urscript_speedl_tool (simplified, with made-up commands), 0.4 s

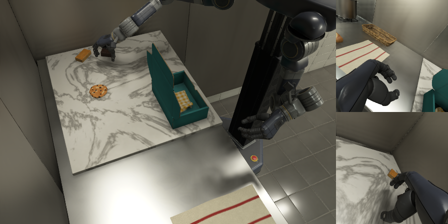R -293 914 1101, -12 99 4, -94 -13 31, 69, tips 15 5 125, 24 88 125, 7 89 125, -10 40 66, -21 39 60. L 292 816 607, -76 56 34, 35 -9 93, 23, tips 15 -28 124, 24 -66 125, 6 -66 125, -10 -41 66, -22 -39 60. Base. Camera 986, 2 77 63, 100 -2 0

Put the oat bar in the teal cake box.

right: speedl(in_tool([-0.006, 0.057, 0.009, 0.02, 0.01, 0.05]), a=5)
right: rq_move(73)
right: set_thumb([0.000, 0.000, 0.000])
right: set_index([0.000, 0.000, 0.000])
right: set_middle([0.000, 0.000, 0.000])
right: set_ring([0.000, 0.000, 0.000])
right: set_little([0.000, 0.000, 0.000])
left: speedl(in_tool([-0.001, 0.000, -0.001, 0.00, 0.00, 0.00]), a=5)
left: rq_move(194)
left: set_thumb([0.000, 0.000, 0.000])
left: set_index([0.000, 0.000, 0.000])
left: set_middle([0.000, 0.000, 0.000])
left: set_ring([0.000, 0.000, 0.000])
left: set_little([0.000, 0.000, 0.000])
set_base([0.000, 0.000, 0.000])
